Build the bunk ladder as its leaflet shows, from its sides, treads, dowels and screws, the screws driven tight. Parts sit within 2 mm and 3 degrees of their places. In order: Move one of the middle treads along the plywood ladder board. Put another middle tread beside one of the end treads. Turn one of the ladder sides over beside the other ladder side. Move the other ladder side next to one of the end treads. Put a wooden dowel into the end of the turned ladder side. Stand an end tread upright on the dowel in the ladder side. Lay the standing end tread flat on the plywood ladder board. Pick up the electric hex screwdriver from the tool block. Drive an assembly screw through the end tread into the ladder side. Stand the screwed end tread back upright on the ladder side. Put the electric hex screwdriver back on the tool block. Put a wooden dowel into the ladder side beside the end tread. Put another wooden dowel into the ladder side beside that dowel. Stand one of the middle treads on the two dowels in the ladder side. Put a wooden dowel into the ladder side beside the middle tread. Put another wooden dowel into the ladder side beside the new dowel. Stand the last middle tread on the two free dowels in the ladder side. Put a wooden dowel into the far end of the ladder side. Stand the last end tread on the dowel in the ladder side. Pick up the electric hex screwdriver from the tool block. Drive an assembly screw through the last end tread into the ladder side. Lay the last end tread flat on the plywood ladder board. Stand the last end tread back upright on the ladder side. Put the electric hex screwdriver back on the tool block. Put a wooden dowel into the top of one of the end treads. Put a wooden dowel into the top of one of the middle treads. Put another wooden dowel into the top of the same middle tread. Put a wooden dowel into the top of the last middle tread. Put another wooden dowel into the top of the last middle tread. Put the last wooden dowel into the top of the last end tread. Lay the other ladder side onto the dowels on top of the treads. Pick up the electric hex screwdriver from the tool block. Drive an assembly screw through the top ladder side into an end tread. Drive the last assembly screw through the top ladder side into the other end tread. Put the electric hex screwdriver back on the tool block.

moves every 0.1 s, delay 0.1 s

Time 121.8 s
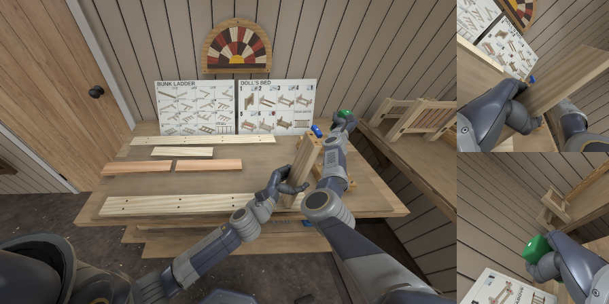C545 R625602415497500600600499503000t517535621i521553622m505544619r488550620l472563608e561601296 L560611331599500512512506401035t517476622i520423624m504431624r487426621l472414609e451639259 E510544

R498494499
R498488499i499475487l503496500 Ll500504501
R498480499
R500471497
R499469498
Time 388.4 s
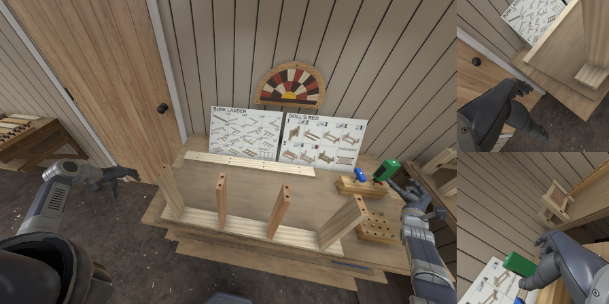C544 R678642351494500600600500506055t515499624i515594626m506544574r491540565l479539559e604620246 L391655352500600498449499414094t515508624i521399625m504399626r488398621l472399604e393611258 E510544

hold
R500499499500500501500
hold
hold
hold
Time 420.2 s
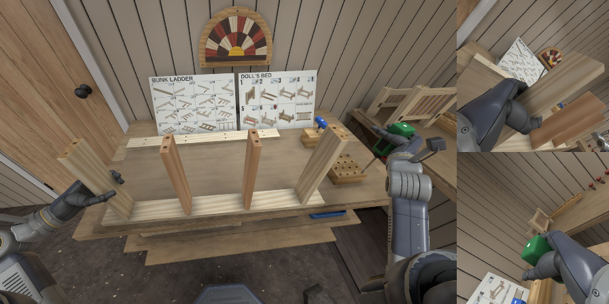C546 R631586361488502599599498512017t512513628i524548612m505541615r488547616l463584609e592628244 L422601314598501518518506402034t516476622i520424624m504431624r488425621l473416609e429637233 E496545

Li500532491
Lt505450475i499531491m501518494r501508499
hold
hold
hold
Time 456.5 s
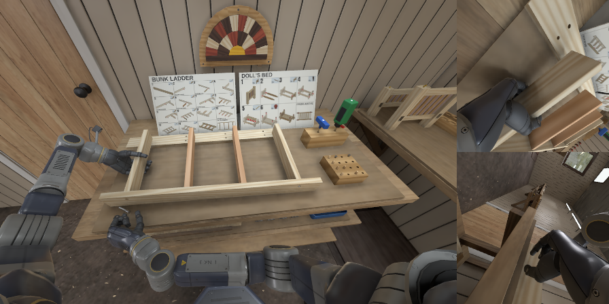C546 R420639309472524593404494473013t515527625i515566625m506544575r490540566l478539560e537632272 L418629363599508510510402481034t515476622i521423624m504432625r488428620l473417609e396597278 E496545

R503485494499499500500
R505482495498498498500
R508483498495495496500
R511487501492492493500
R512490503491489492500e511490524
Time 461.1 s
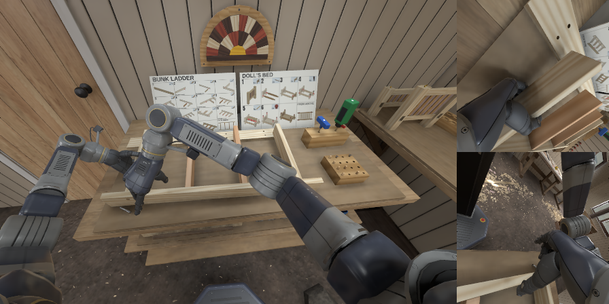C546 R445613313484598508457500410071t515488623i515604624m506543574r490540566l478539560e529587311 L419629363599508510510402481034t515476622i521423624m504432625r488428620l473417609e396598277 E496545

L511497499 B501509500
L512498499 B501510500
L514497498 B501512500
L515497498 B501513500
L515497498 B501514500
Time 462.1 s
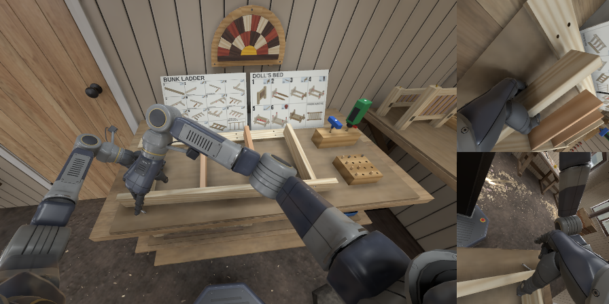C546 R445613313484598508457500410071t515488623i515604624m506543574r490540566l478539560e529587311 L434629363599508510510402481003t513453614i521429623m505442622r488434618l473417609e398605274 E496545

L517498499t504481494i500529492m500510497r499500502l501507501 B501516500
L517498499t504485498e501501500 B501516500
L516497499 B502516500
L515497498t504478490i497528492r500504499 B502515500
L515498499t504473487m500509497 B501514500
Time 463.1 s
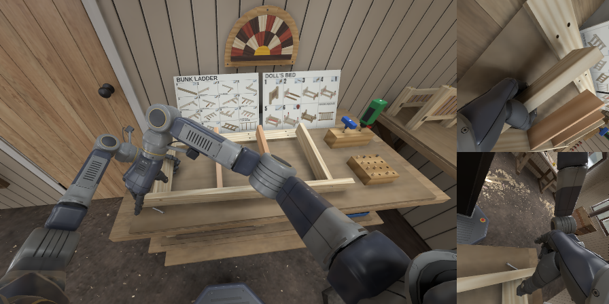C546 R445613313484598508457500410071t515488623i515604624m506543574r490540566l478539560e529587311 L449629363599508509510402481004t516454615i522429623m505442623r488435619l474418609e401608274 E496545

L507497499 B501507500
L506498499 B500505500
L504498499t502478491r501504499l500508500 B500504500
L502497498
L501497498
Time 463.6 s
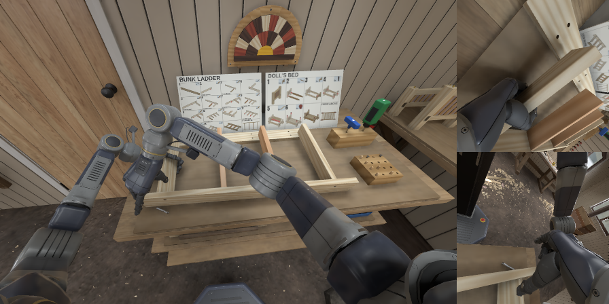C546 R445613313484598508457500410071t515488623i515604624m506543574r490540566l478539560e529587311 L452629363599508509510402481005t516455616i520428623m505443623r488436619l473421608e402609274 E496545

Li500530491l500508500
hold
hold
L501498498500500500500t502477490i498528492m499508497r500504499l500509500
hold
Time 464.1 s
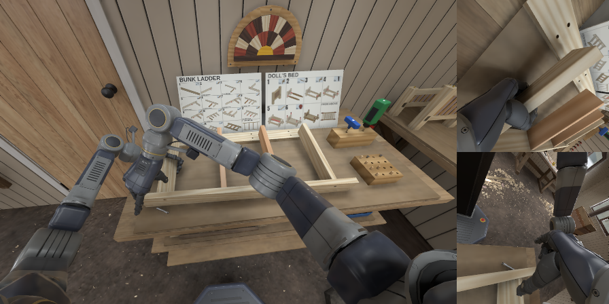C546 R445613313484598508457500410071t515488623i515604624m506543574r490540566l478539560e529587311 L452629363599507509509402481004t516455616i522429623m505443623r488436619l474422608e402609274 E496545

L501498499
Lr500505498
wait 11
Li499529492m501507498r501504499l500509500
hold
hold
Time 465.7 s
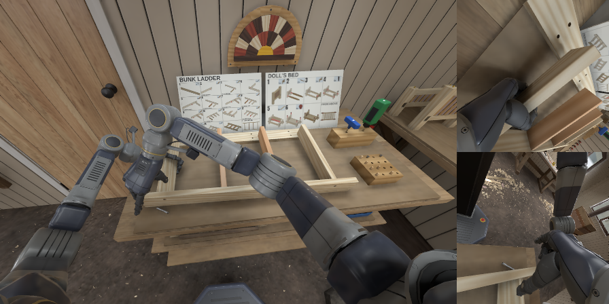C546 R445613313484598508457500410071t515488623i515604624m506543574r490540566l478539560e529587311 L452629363599507509509402482004t517455616i520429623m504443623r488438618l472424608e402609274 E496545

hold
Li500530491l501509500
hold
hold
hold
hold
hold
hold
hold
hold
hold
hold
hold
hold
hold
hold
hold
hold
hold
hold
hold
hold
Lt500478490
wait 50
Lt500479492i500530491m500508497r500503499l502509500
hold
hold
Lt501477490m501508497
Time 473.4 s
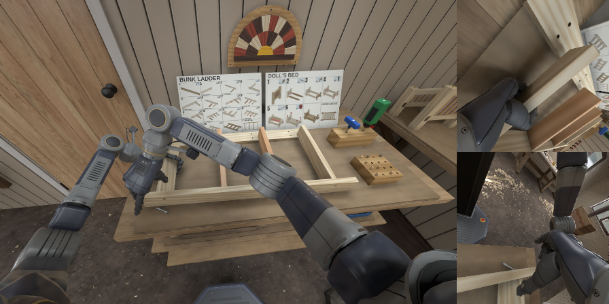C546 R445613313484598508457500410071t515488623i515604624m506543574r490540566l478539560e529587311 L452629363599507509509402482005t516455616i519429623m503443623r488438618l472425608e402609274 E496545

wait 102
Rt500506502i500498501 L501497500
Rt500515501i500489501 L502498501501500501500
Rt501516499i500488501 L502498504501501501500
Rt500511498i499488497 L503498506
Rt500507493i499489489 L503497507501501501500
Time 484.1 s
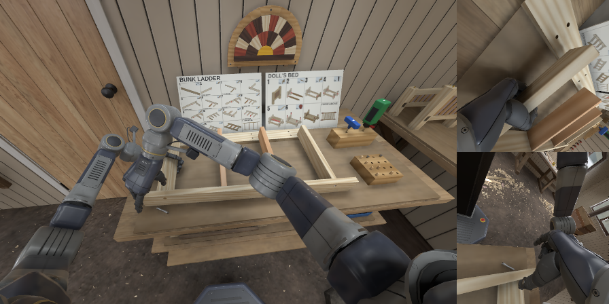C546 R445613313484598508457500410050t515503624i515593626m506543574r490540566l478539560e529587311 L452629365599507508509402481004t517455616i519429623m504443623r488438618l472425608e403608276 E496545

Rt501510487i501487482 L503497507501501501500
Rt501510485i502489485 L503497507500501501500
Rt501512488i502490492 L503498507500501501500
Rt501512494i501490498 L503498508501501501500
Ri501489500 L503497508501501501500
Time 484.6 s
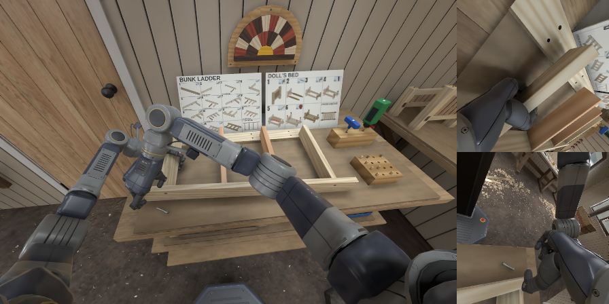C546 R445613313484598508457500410026t516518607i517574607m506543574r490540566l478539560e529587311 L453629369600507505508402481004t517455616i519429623m504443623r488438618l472425608e405605282 E496545

Rt501510499i500495500 L503497507501501501500
Ri500496500 L503497507
Rt500502498i501493497m500500499r500501499l501501499 L503497507501501501500
R501501499t499496500i500498500m500501500r500501500l501500500 L503497507
R501506499t500500501m500501500 L503497507501501502500
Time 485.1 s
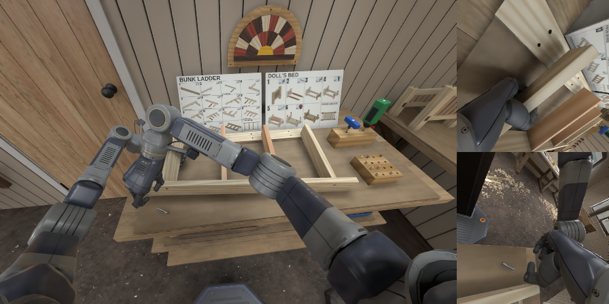C546 R445613313484598508457500410010t517529605i518563606m506543574r490540565l479539559e529587311 L454629373600507503508402481004t517455616i519429623m504443623r488438618l472425608e408601287 E496545

R501512499500499500500t501505499i501495499m500500499 L503498507
R501517500t502517494i503485492m500500497r500500497l500500498 L502498506
R501521501500499499500t500502499i500498499m500499500r500499500l500501500 L502498504501500501500
R501522501t500496502i499507503r500500501l500500501
R501522501500499500500t499492504m500500502r500500502l500500501 L501497500
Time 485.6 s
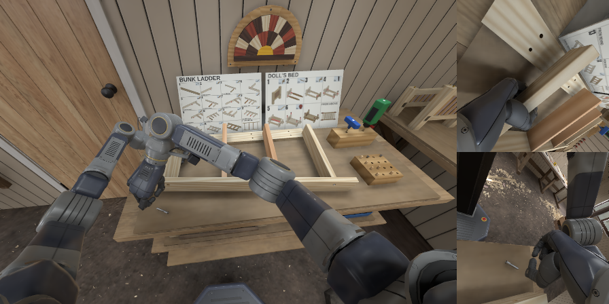C546 R445622314485599507458500409000t518536603i519556604m506543573r490540565l479539559e529591309 L455630377600508501508402480004t517455616i519429623m504443623r488438618l472425608e410598291 E496545

R501522501500499500500
R501521501500499500500
R500521501500499500500
R500519501500499500500
R501514500
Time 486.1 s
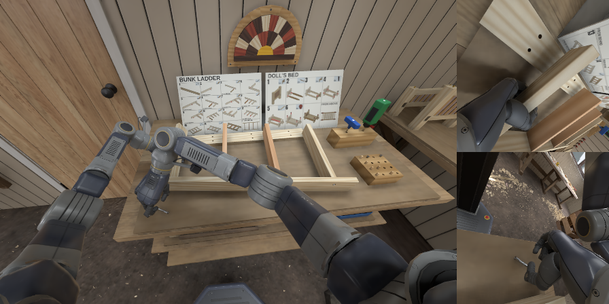C546 R444634315485599506460500409010t517530607i518565608m506544574r490540566l479539559e528595307 L455629377600508501508402480004t517455616i519429623m504443623r488438618l472425608e411598291 E496545

R501508499
R501503499
hold
hold
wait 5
R504507497498497500500
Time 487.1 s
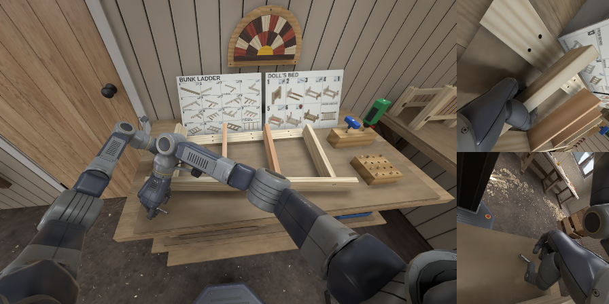C546 R444637315485599506460500408010t517530607i518565608m506544574r490540566l479539559e528596307 L455629377600508501508402480004t517455616i519429623m504443623r488438618l472425608e411598291 E496545

R505515496497494501500
R504515497497496501500 L501497499
R502510498e499499500
R501506499e499497501
R502504500e499499500
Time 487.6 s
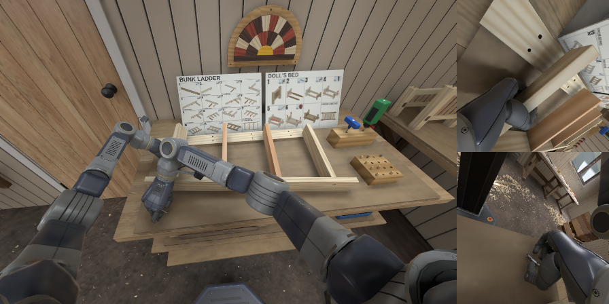C546 R445644315484599502465496407010t517530607i518565608m506544574r490540566l479539559e527597306 L455629377600508501508402480004t517455616i519429623m504443623r488438618l472425608e411598291 E496545

R502502498
R501501498
hold
hold
Rt500505500i500495500
hold
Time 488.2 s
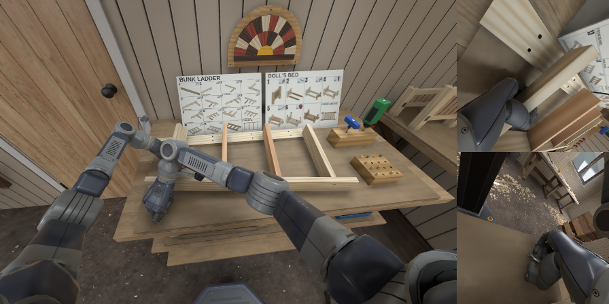C546 R445645315484599502465496407009t517530606i518564608m506544574r490540566l479539559e527597306 L455629377600508501508402480004t517455616i519429623m504443623r488438618l472425608e411598291 E496545

Ri500495500
Ri500495500
R502500499i500495500
Rt500501500i500495500
Rt500502500i500495500
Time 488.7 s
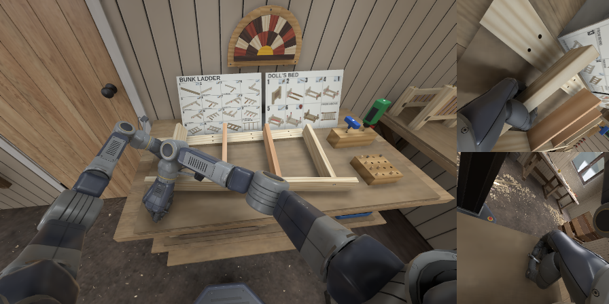C546 R445645315484599502465496407000t517535606i519556608m506544574r490540566l479539559e527597306 L455629377600508501508402480004t517455616i519429623m504443623r488438618l472425608e411598291 E496545

Rt500503500i500495500
Rt500503500
Rt500500499i500499499
Rt501502498i501498498m500500497r500500497l500500498
R501500499
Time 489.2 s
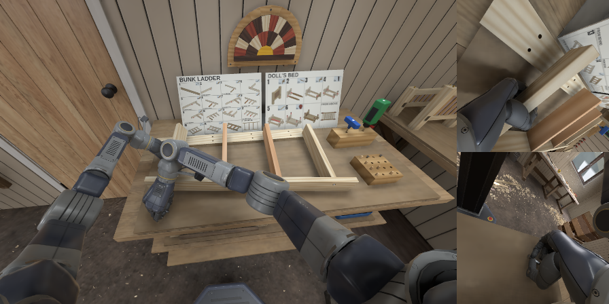C546 R445645315484599502465496407000t517536606i519554607m506544573r490540565l479539559e527597306 L455629377600508501508402480004t517455616i519429623m504443623r488438618l472425608e411598292 E496545

Rt501504499i501496499m500500497r500500497l501500497
Rm500500497r500500497
Rt500503499m500500497r500500497l501501498
Rm500500497r500500497l500500498
Rm500500497r500500497l500500498
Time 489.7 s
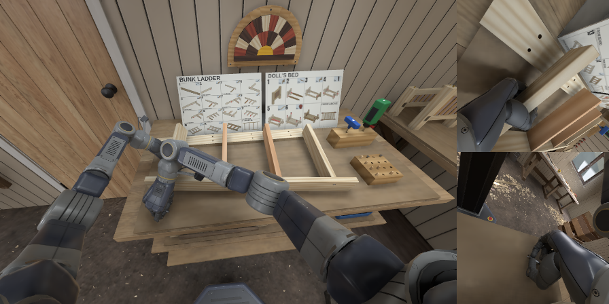C546 R445645315484599502465496407000t518537606i520553608m506544568r490540561l479540555e527597306 L455629377600508501508402480004t517455616i519429623m504443623r488438618l472425608e411598291 E496545

hold
Rm500500497r500501498l500501498
hold
hold
R501496499m500501499r499501499l500501499
R502492498
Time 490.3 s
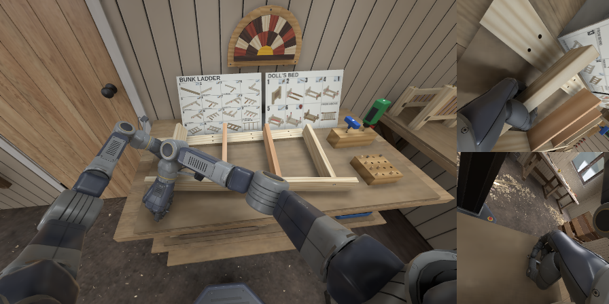C546 R445645315485599502465496407000t518537606i520553608m506544565r491541558l479540553e527597306 L455629377600508501508402480004t517455616i519429623m504443623r488438618l472425608e411598291 E496545

R501490498m500501500
R501490498t501502499i500497498m500500502r500501501l500500501
R501489499r500500502 L501497498
R501489499m500499503l501499502
R501489498
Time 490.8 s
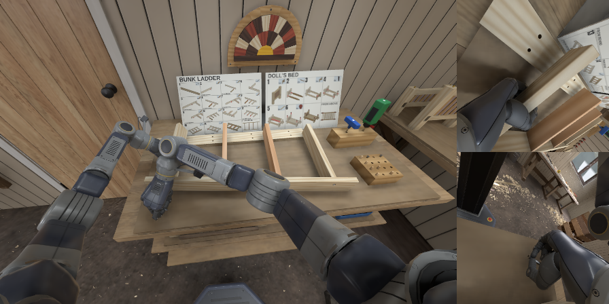C546 R445639315484599502465496407000t518536606i519553608m506544566r490542559l478541553e527595307 L455629377600508501508402480004t517455616i519429623m504443623r488438618l472425608e410598291 E496545

R502490498
R502490499
R501491499
R501494498
hold
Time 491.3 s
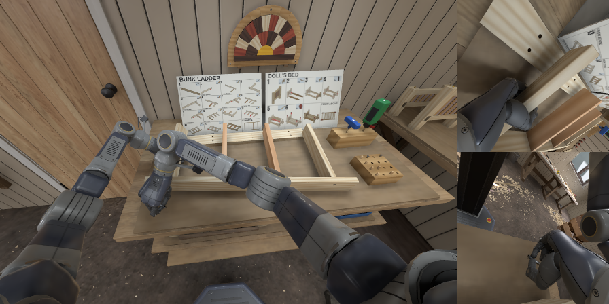C546 R445635315484599502465496407000t518536606i519553608m507544567r490541559l479540554e527594307 L455629377600508501508402480004t517455616i519429623m504443623r488438618l472425608e410598291 E496545

hold
hold
R508497500499501502500
R517495500497504503500
R530493501494508505500
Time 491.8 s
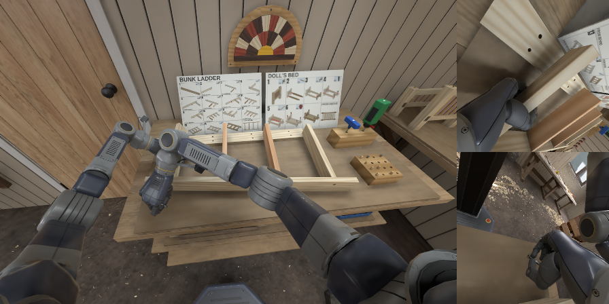C546 R450634315481598499461492408000t518536606i519553608m507544567r490541559l479540554e532597308 L455629377600508501508402480004t517455616i519429623m504443623r488438618l472425608e411598291 E496545

R541490502492510507500e548524499
R549488502492512508500t500502500m500500501r500500501e554526493
R551487501491513508500e553528485
R551487501491514508500e547528479
R550488501491514508500e542526474
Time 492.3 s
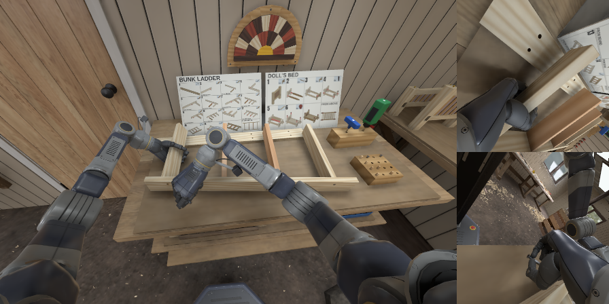C546 R472628316467594491445473421000t518536607i519553608m507543568r490541560l479540554e559612302 L455629377600508501508402480004t517455616i519429623m504443623r488439618l472425608e410598291 E496545

R548489501491513508500t500503499i501496498m500500499r500500499e536523472
R547490501491513508500i501496497l500500499
R545491502491514507500t500504498i501495497m500501498r500501498l500501499
R544492503490514507500m500501498l500501498
R542493503490513507500m500501498r500501498
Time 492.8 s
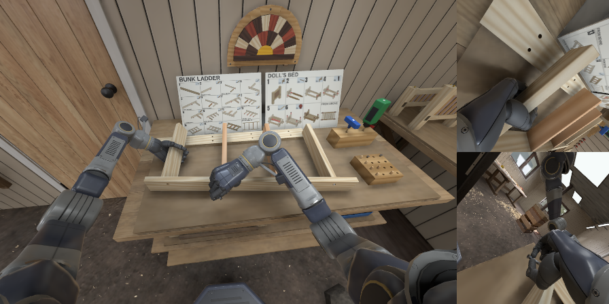C546 R497622318450586487432452444000t518537606i519553608m507544566r490542559l478541553e574624284 L455629377600508501508402480004t517455616i519429623m504443623r488439618l472425608e410598291 E496545

R540494503490513506500
R538495503490513506500
R537496503490513506500t500502500i501496498e508507478
R536496503490513506500i501497498m500499501r500499501l500499501
R536496504490513506500m500499502r500499502l500499502
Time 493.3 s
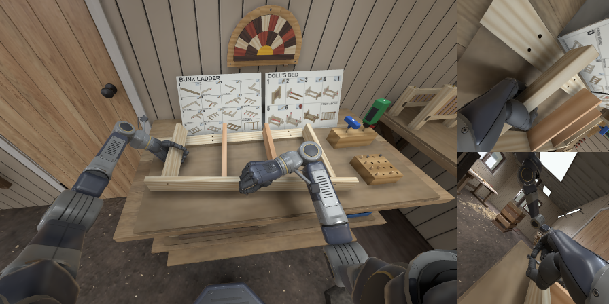C546 R518619321435575486429434476000t518536607i520553608m507544566r490542558l478541553e578630270 L455629377600508501508402480004t517455616i519429623m504443623r488439618l472425608e410598291 E496545

R536497504489513506500
R536496504489513506500m500500502r500500502
R536496503490513506500
R536496503490513506500
R536496504490513507500
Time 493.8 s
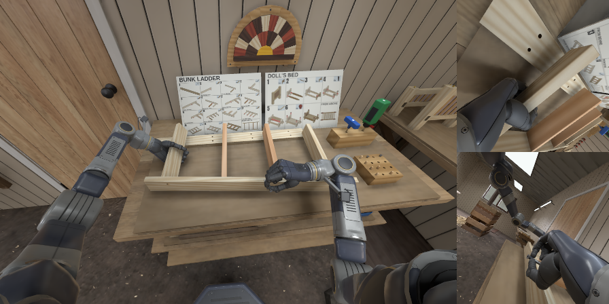C546 R536617323425565490434425505000t518536607i520553608m507544568r490541560l478540554e578633262 L455629377600508501508402480004t517455616i519429623m504443623r488439618l472425608e410598291 E496545

R535496504489513508500
R535496504489512509500e505500492
R535496504490511509500
R535496505490511509500
R534496505489511509500
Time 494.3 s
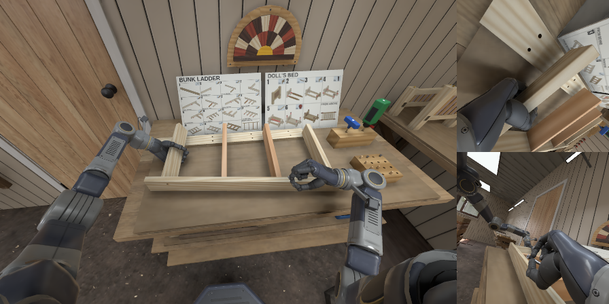C546 R554615327414550496452419534000t518536607i520553608m507544568r490541560l478540554e580633258 L455629377600508501508402480004t517455616i519429623m504443623r488439618l472425608e410598292 E496545

R534496504489511509500
R534496504490511510500
R534496504490511510500
R534496505490511510500
R534497505490511510500
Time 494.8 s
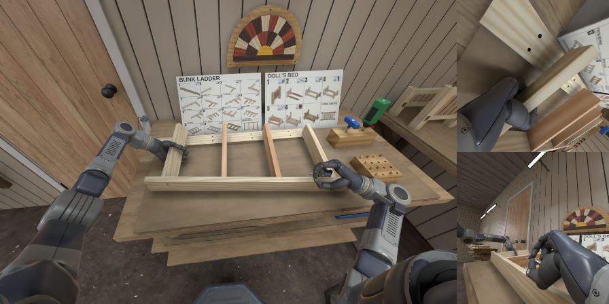C546 R573613330406533507476422558000t518536607i520553608m507544568r490541560l478540554e581633256 L455629377600508501508402480004t517455616i519429623m504443623r488439618l472425608e410598292 E496545

R534497504490511510500e508497496
R534497504490511509500
R534497505490511509500
R535498505490512510500
R536499505490513509500
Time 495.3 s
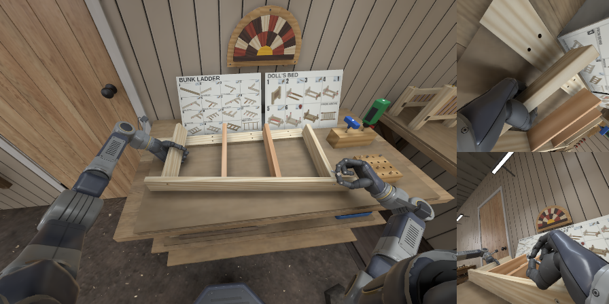C546 R592611334404518522504433574000t518536607i520553608m507544568r490541560l478540554e585631254 L454629377600508501508402480004t517455616i519429623m504443623r488439618l472425608e410598292 E496545

R536500506490513508500
R537501506491513508500
R538502506491514507500
R538502507490514507500e509497496
R538502507490514507500e509496496
